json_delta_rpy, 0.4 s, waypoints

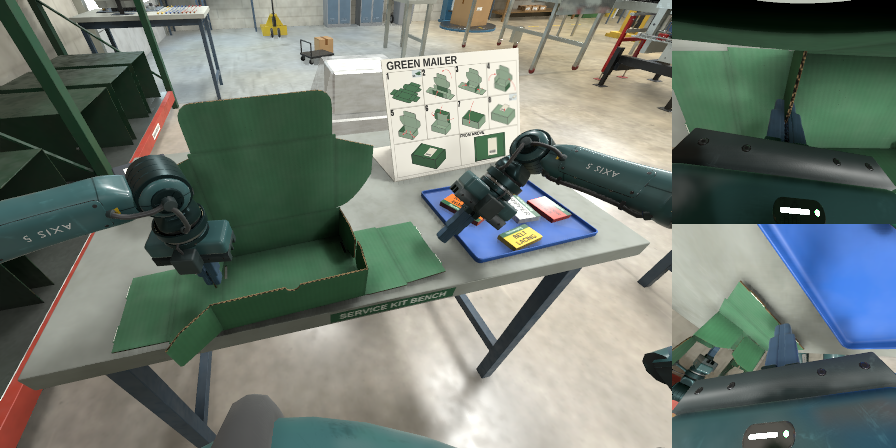R 474 -334 836, -1 61 -79, -43 -72 -55, 0. L 480 111 833, 11 -3 -99, -16 -99 1, 2. Base. Camera 110 -20 1247, 73 -18 -66, -24 -97 0

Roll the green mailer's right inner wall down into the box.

{"right": {"position": {"x": 8.0, "y": 2.6, "z": -5.2}, "rotation": {"roll": -0.1, "pitch": 0.0, "yaw": 0.1}}, "left": {"position": {"x": -0.9, "y": 1.1, "z": -2.0}, "rotation": {"roll": -4.0, "pitch": 0.5, "yaw": -0.5}, "grip": 0.03}, "base": {"forward": -0.3, "left": -0.4, "turn_left": 0.0}}
